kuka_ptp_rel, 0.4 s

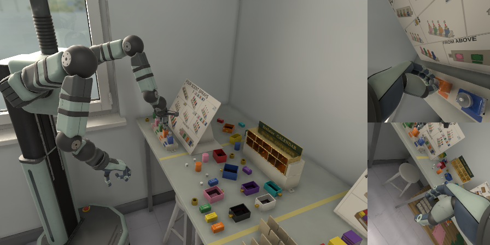R joints 119 9 -30 128 -58 18 -76, 383 -240 100, 0 0 -100, 74 68 -1, 48, tips 13 9 105, 20 69 105, 6 70 105, -8 33 55. L joints 114 -13 13 96 46 -25 94, 462 230 84, -1 1 -100, 8 -100 -1, 11, tips 14 -28 104, 20 -53 105, 5 -50 104, -8 -35 47. Torso joints 812. Base. Camera 710 -904 708, -11 88 -46, 99 14 2

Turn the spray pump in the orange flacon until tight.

R: PTP_REL {A1 -0.08, A2 0.05, A3 0.02, A4 -0.08, A5 -0.01, A6 0.00, A7 0.00}
R: GRIP(48.4)
L: PTP_REL {A1 4.02, A2 3.17, A3 -1.55, A4 17.27, A5 -6.96, A6 35.56, A7 -26.24}
L: GRIP(0.0)
L: SET_thumb({thumb_x -0.8, thumb_y -0.4, thumb_z -0.2})
L: SET_index({index_x -0.7, index_y 1.6, index_z -0.5})
L: SET_middle({middle_x 0.0, middle_y 1.1, middle_z -0.2})
L: SET_ring({ring_x 0.0, ring_y -1.6, ring_z -0.5})
